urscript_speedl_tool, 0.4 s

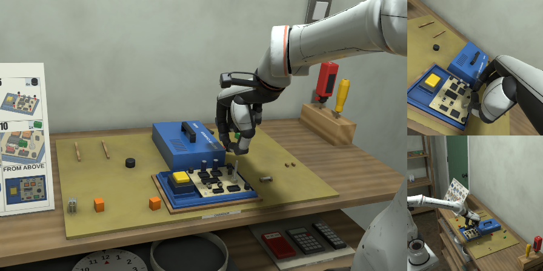R 97 388 804, 1 100 1, -37 0 93, 0, tips 24 53 154, 26 79 156, 9 64 89, -15 61 80, -31 59 72. Base. Camera 1310, 4 41 91, 100 -9 0

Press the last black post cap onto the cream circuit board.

speedl(in_tool([0.142, -0.103, 0.065, 0.00, 0.00, 0.00]), a=5)
rq_move(255)
set_thumb([0.000, 0.000, 0.000])
set_index([0.000, 0.000, 0.000])
set_middle([0.000, 0.000, 0.000])
set_ring([0.000, 0.000, 0.000])
set_little([0.000, 0.000, 0.000])
set_base([0.000, 0.000, 0.000])
